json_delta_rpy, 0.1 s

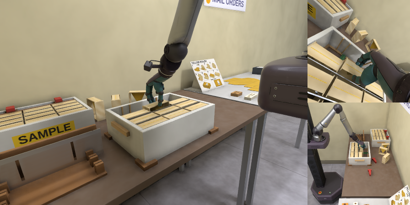R 567 54 919, 1 -4 -100, 100 -2 1, 35, tips 16 21 125, 24 71 126, 7 71 125, -10 43 56, -22 41 51. Base. Camera 20 496 1145, 75 -59 -31, -63 -78 -5

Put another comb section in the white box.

{"arm": {"position": {"x": 0.1, "y": -0.2, "z": -0.5}, "rotation": {"roll": 0.3, "pitch": 0.0, "yaw": 0.0}, "grip": 0.20}}
